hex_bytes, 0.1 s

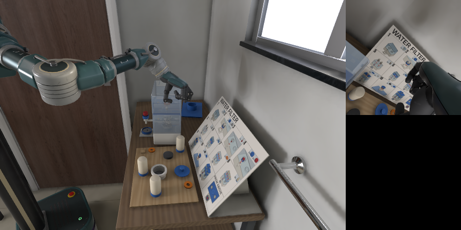R 22 345 715, 3 99 -14, 100 -3 1, 28, tips 16 17 107, 16 77 108, 6 44 74, -10 40 66, -22 39 60. Base. Camera 628, 0 49 87, 100 0 0

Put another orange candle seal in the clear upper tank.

74E82692D7F97AD7A9B56800800800800800800800800800800800800800800800800800800
